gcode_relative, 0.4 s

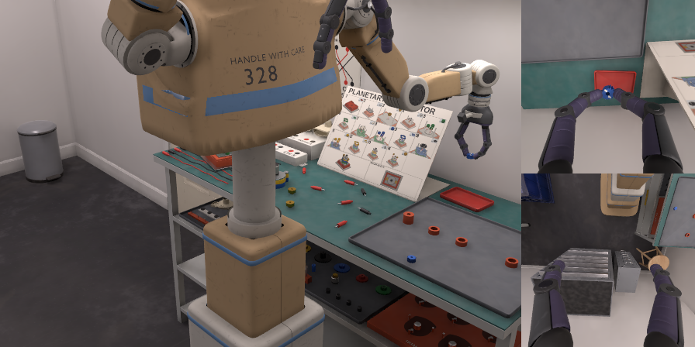R 385 -139 639, 0 0 -100, 0 100 0, 126, tips 0 -74 146, 0 74 147. L 151 718 181, 0 -1 -100, -100 2 0, 14, tips 0 15 145, 0 -16 146. Base. Camera 902 -791 809, -68 62 -40, 67 74 -1

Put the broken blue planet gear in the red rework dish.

T1 G91 G1 X0.1 Y-0.8 Z0.0
T2 G91 G1 X-1.0 Y30.1 Z4.9 A0.2 B0.3 C-0.7 S0.4
